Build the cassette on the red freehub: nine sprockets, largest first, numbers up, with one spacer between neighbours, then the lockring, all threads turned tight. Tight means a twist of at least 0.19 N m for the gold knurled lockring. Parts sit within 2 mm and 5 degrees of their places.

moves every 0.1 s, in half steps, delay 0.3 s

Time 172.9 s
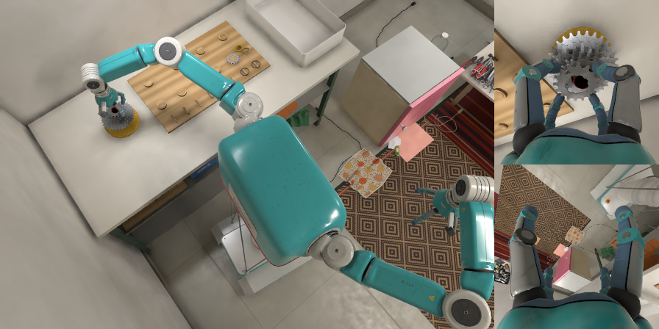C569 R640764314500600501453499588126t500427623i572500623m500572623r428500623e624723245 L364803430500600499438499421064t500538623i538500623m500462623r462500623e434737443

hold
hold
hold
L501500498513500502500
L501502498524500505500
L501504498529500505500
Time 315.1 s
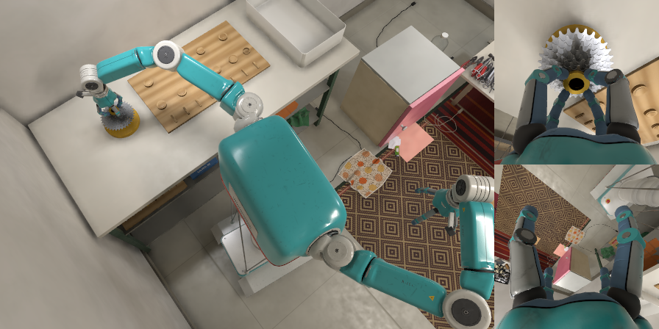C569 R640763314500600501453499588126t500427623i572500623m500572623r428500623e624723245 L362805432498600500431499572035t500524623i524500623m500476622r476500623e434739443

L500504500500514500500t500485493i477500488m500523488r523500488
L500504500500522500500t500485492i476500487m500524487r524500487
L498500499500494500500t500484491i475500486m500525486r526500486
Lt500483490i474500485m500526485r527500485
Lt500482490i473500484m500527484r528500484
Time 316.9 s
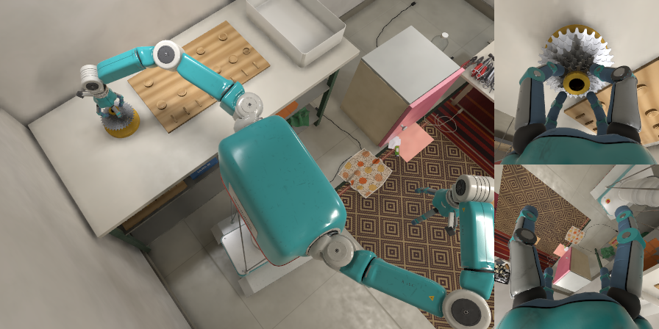C569 R640764314500600501453499588126t500427623i572500623m500572623r428500623e624723245 L362805432498600500432498573053t500534624i533500624m500468624r467500624e434739443

hold
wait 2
L500498500500498500500t500494500i494500500m500506500r506500500
L500498500500496500500
Lt500494500i494500500m500506500r506500500
Lt500499499i498500499m500502499r502500499
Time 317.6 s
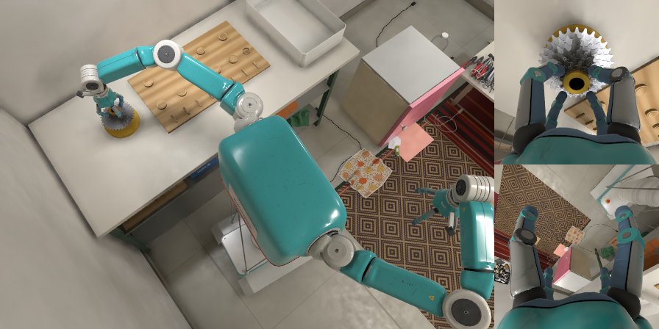C569 R640763314500600501453499588126t500427623i572500623m500572623r428500623e624723245 L362805432498600500431498573050t500531623i532500623m500468624r468500623e434739444

Lt500495499i494500498m500507498r507500498
Lt500496498
Lt500496499m500505499r504500499
Lm500505498r504500498
Lt500494498i492500497m500507497r507500497
Lt500489496i484500494m500515494r515500494
Lt500483492i476500489m500523489r523500489
Lt500482492i476500488m500524488r524500488
L500498500500502500500i476500488
L500498500500510500500t500483492
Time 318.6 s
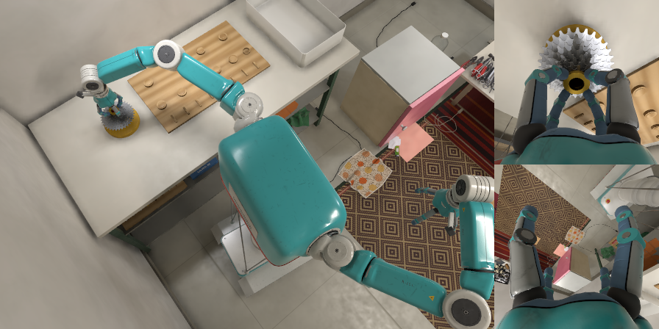C569 R640763314500600501453499588126t500427623i572500623m500572623r428500623e624723245 L362805432498600500430498572034t500524623i524500622m500476622r477500622e434739444

L500498500500520500500
L500500500500526500500t500482491i476500487m500526486r525500487
L499504502498528499500i476500487r524500487
L498500499500490500500t500485492i475500486m500525486r525500486
Lt500484491i474500485m500526485r526500485
Li473500484m500527484r527500484
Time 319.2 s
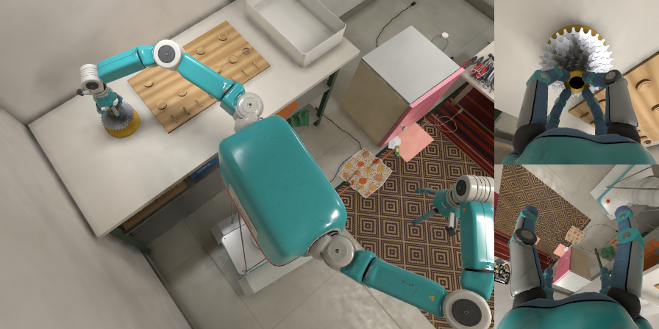C569 R640764314500600501453499588126t500427623i572500623m500572623r428500623e624723245 L362804432498600500441498581027t500519621i522500622m500479621r479500621e434739444

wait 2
L499502502t500485492i476500486m500524486r525500486
L499506502t500495497i488500494m500512494r512500494
Lt500507501i504500500m500496500r496500500
Lt500512502i510500502m500490502r490500502
Lt500514503i512500502m500488502r489500502
Lt500513503i511500502m500488502r489500502
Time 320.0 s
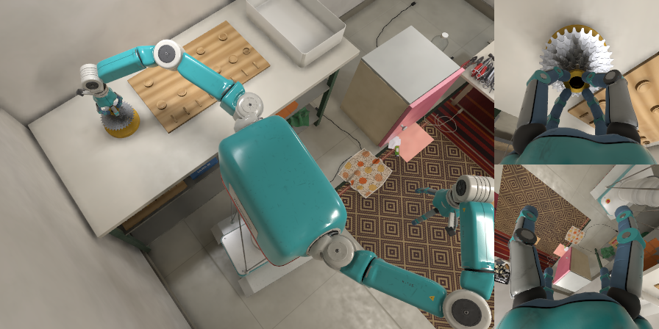C569 R640764314500600501453499588126t500427623i572500623m500572623r428500623e624723245 L362804432497600500437498577027t500520621i521500621m500479621r479500621e434739444

Lt500504501i504500501m500495501r496500501
Lt500499500i501500500m500499500r499500500
L500498500500494500500t500494500i495500500m500505500r505500500
L500496500500486500500t500494500i494500500
L500496500500486500500t500494500m500505500r505500500
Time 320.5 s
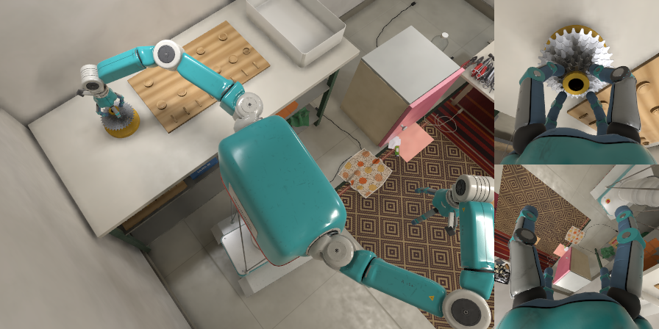C569 R640764314500600501453499588126t500427623i572500623m500572623r428500623e624723245 L362805432498600500436498577053t500533624i533500623m500467623r467500623e434739444

Lt500494500i495500500m500505500r505500500
L500498500500498500500i495500500m500505500r505500500
Lt500496498i495500498m500505498r505500498
Lt500495497i492500497m500507497r506500497
Li493500497m500506498r505500498
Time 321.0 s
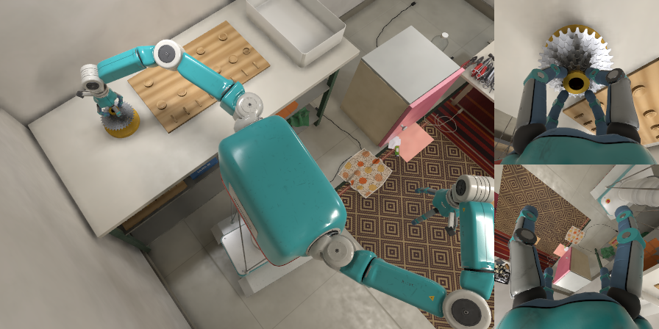C569 R640764314500600501453499588126t500427623i572500623m500572623r428500623e624723245 L362805432497600500430498571039t500525624i527500623m500473623r474500623e434739444

Lt500496499i495500498m500504499r503500499
Lt500492498i489500496m500510497r510500497
Lt500486494i480500491m500519492r518500492
Lt500482491i475500487m500524488r523500488
hold
L500498500500506500500t500482491i474500487m500525487r524500488
L500500500500516500500m500526486r523500488
L500504500500524500500t500485492i475500486r524500487
L498500499500498500500t500484491i474500485m500525486r525500486
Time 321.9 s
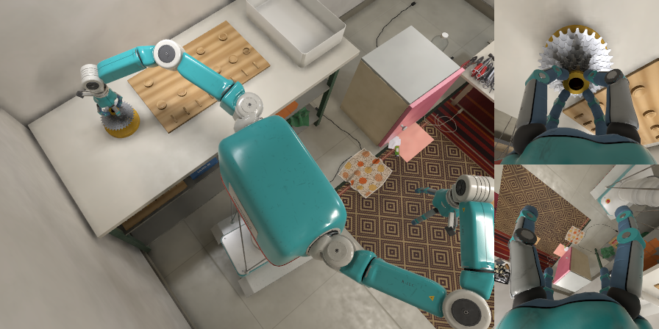C569 R640764314500600501453499588126t500427623i572500623m500572623r428500623e624723245 L362804432497600500431498572027t500519621i522500621m500478621r479500621e434739444

Lt500483491i473500484m500526485r526500485
Lt500482490i472500483m500527484r527500484
Li471500482m500528483r528500483
Lt500481489i470500481m500529482r529500482
hold
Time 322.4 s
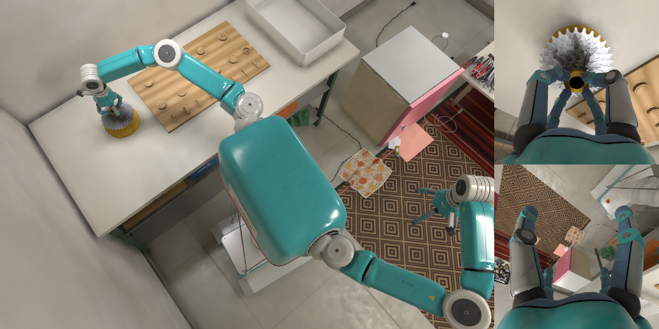C569 R640764314500600501453499588126t500427623i572500623m500572623r428500623e624723245 L362804432497600500433498575027t500519621i522500622m500479621r479500621e434739444

L500502500t500486492i475500486m500524487r524500487
L500506500t500498498i491500496m500508496r508500496
L499508502t500510502i506500501m500493501r493500501
Lt500512502i510500502m500490502r490500502
Lt500514503i512500502m500488503r488500503
Lt500509502i511500502m500489502r490500502
Lt500502501i504500501m500497501r497500501
L501496498t500499500i499500500
Lm500502500r502500500
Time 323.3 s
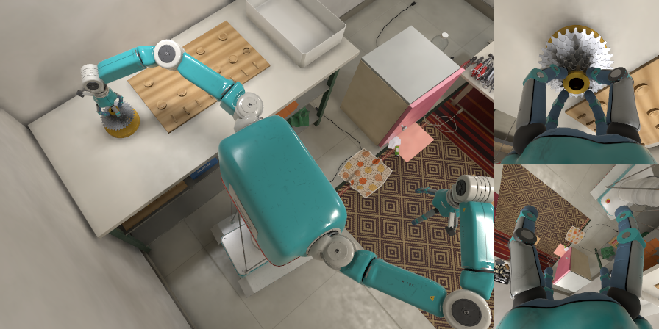C569 R640763314500600501453499588126t500427623i572500623m500572623r428500623e624723245 L362805432497600500433498574049t500532623i531500623m500470623r469500623e434739444

L498494499
Lt500494500i494500500m500506500r506500500
L500494500m500506500
Lt500494500i495500500m500506500r506500500
Lt500494500i494500500m500506500r506500500
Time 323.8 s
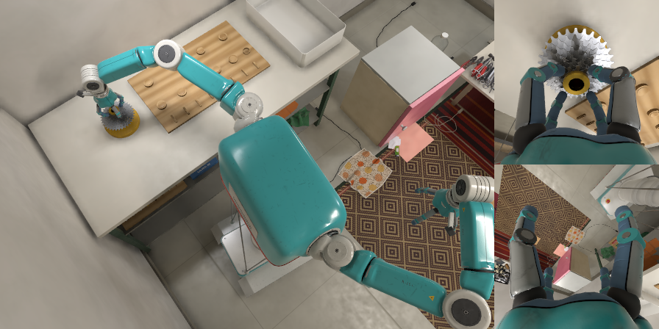C569 R640763314500600501453499588126t500427623i572500623m500572623r428500623e624723245 L362805432497600500433498574050t500532623i531500623m500468624r469500623e434739444

Lt500496499i494500498m500506498r506500498
Lt500493497i489500496m500512495r511500496
Lt500489495i484500493m500517492r515500493
Li485500494
Lt500491496i487500494m500514494
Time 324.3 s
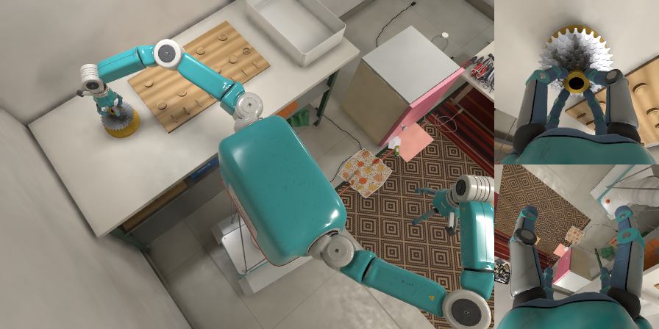C569 R640764314500600501453499588126t500427623i572500623m500572623r428500623e624723245 L362804432497600500433498574035t500524623i524500623m500476623r476500623e434739444

Lt500499499i495500498m500506498r505500498
Lt500499500i494500498m500507498r507500498
L500500500t500497499i492500497m500508497r508500497
Li491500497m500509497r509500497
Lt500496498i490500496m500511496r511500496
Lt500495498i488500495m500512495r512500495
L500498500t500494497i487500494m500513494r513500494
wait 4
L500502500t500497498i492500496m500508496r508500496
L499504502t500505501i501500500m500499500r499500500
Lt500511502i509500501m500491501r491500501
Lt500512503i510500502m500489502r490500502
Lt500509502i511500502m500488502r489500502
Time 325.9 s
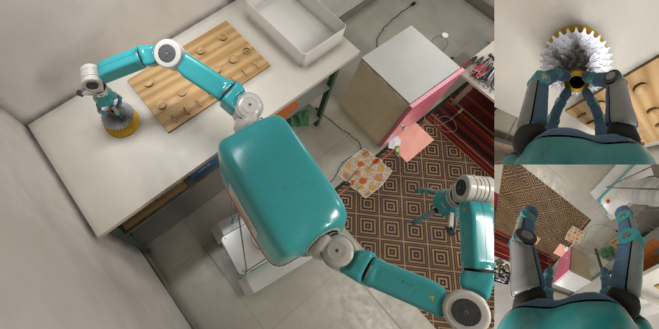C569 R640764314500600501453499588126t500427623i572500623m500572623r428500623e624723245 L362804432497600500433498574028t500520621i521500622m500479621r478500622e434739444

Lt500503500i506500501m500494501r495500501
Li502500500m500498500
Lm500501500
Li499500500r501500500
hold
